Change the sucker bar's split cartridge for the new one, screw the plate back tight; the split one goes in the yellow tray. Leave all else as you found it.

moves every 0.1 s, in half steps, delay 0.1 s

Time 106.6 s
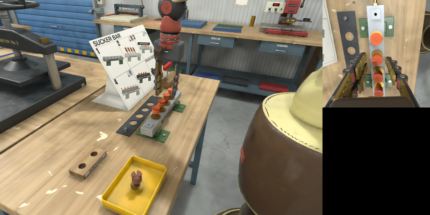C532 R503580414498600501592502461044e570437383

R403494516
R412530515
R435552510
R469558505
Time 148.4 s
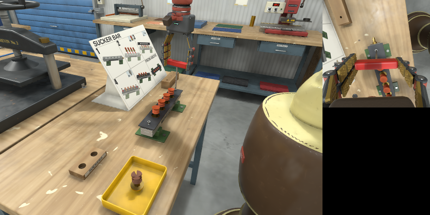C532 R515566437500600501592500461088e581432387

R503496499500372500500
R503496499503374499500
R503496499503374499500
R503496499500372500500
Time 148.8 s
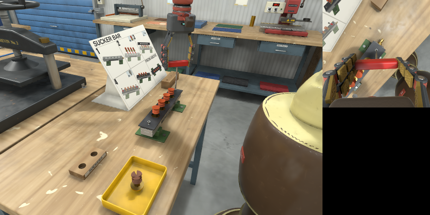C532 R516566438500600500588500548088e581432387

R503496499500372500500
R502498501500372500500
R503498499503374499500
R503498499503374499500
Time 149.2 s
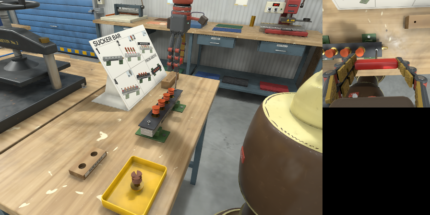C532 R516566438500600499517501599088e581432387

R501498498502372501500
R501498498500372500500
R502498501500372500500
R502498501501372498500
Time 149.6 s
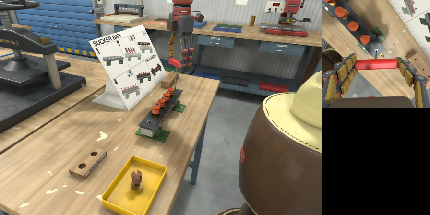C532 R516566438500600499434501575088e581432388

R501498498502380501500
R501498498502422501500
hold
R503496499500496500500
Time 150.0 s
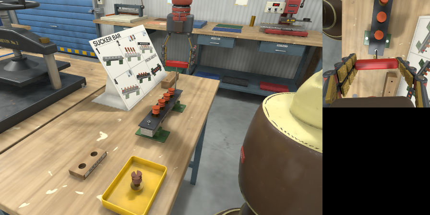C532 R516566438500600500401500517088e581432388

hold
hold
R501498498500466500500
R502500496500436500500
R502500496500448500500
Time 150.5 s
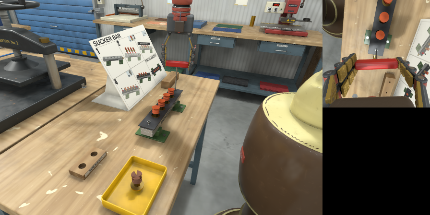C532 R515566438500600499400500502088e580432388

R503502499500480500500
R503504499
R503506499
R502504496
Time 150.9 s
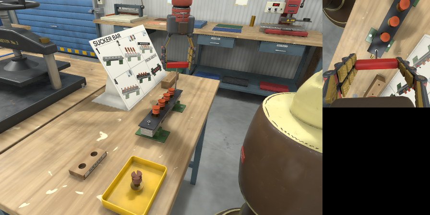C532 R516567438500600500401500486088e580433388

hold
hold
R503502499500548500500
R504502497500598500500
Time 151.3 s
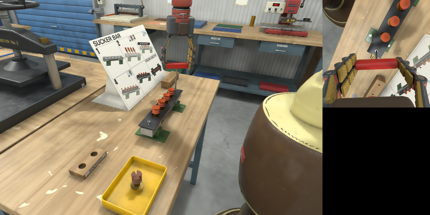C532 R515568438500600500401500487088e580433388

R504502497499626502500
R504502497497628501500
R503502499497628501500
R501502498497630501500
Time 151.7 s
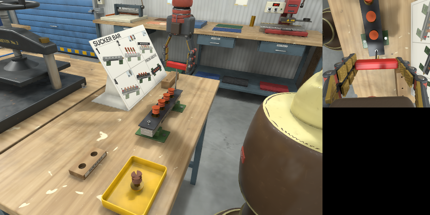C532 R516568438500600500425500567088e580433388

R502502496499630502500
R504502497499628502500
R504502497499628502500
R503502499499628502500
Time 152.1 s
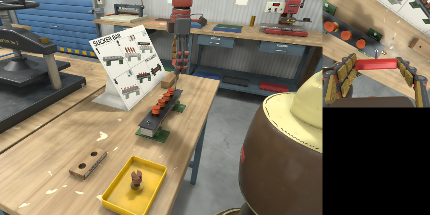C532 R516568437500600500505500600088e580432388

R501502498499628502500
R503502499499628502500
R503502499499628502500
R503502499499628502500
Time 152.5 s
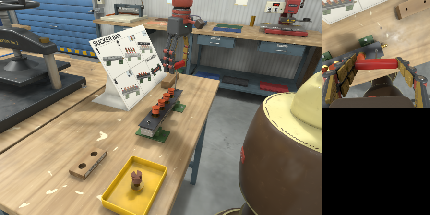C532 R515568437500600500581500559088e580432388

R501502498500628500500
R501502498500630500500
R503502499500630500500
R503502499499628502500
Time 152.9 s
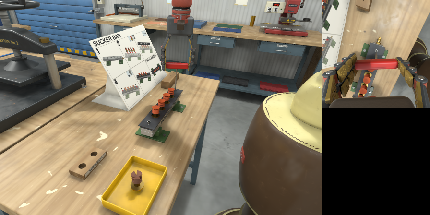C532 R515568437500600500596500474088e580432388

R503502499499628502500
R503502499500628500500
R503502499500628500500
R503502499500628500500
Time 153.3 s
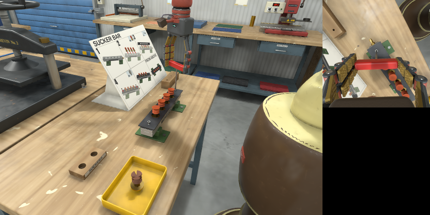C532 R515568438500600500541500409088e579433388

R504502497500630500500
R504502497500620500500
R504500497500566500500
R504498497500510500500
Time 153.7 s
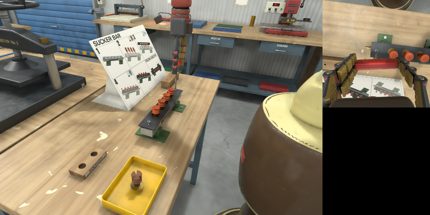C532 R515568438501600500461501408088e579433388

R504490497500488500500
R504484497500486500500
R504482497500460500500
R504486497500426500500
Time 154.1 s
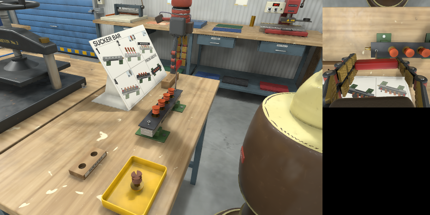C532 R515567438500600500468501405088e581432387

R501496498501404498500
R500500500501402498500
R500500500500402500500
R501500498500408500500
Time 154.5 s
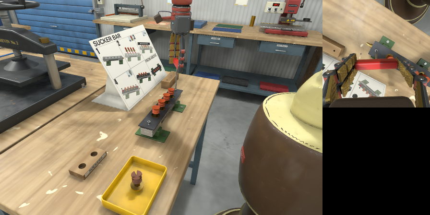C532 R515566438501600501532501405088e580432387

R504498497500440500500
R504496497500476500500
hold
hold
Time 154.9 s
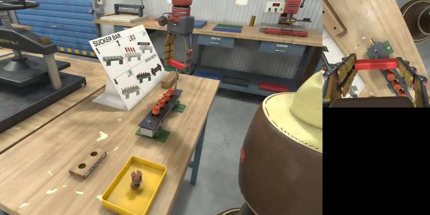C532 R515566437500600500563500423088e581432387

hold
R501498498
R498498499500498500500
R500500500
R501502498
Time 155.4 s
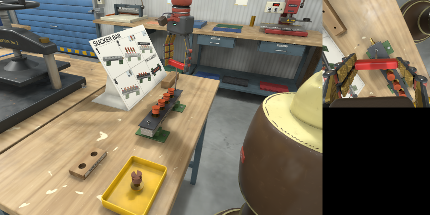C532 R515567438500600500564500423088e580432388

R504506497
R503506499
hold
R501502498
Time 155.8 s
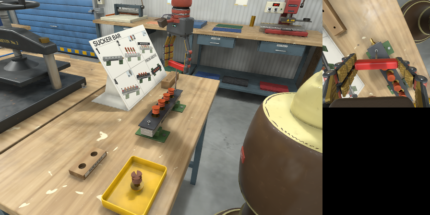C532 R515568438500600500564500423088e579433388

hold
hold
R503500499501538503500
R503500499501574503500
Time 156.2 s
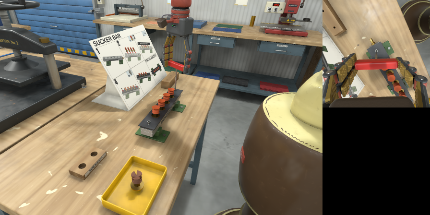C532 R515568438500600500558500418088e579433388

R503500499499594502500
R501500498500598500500
R501500498500602500500
R501500498500596500500
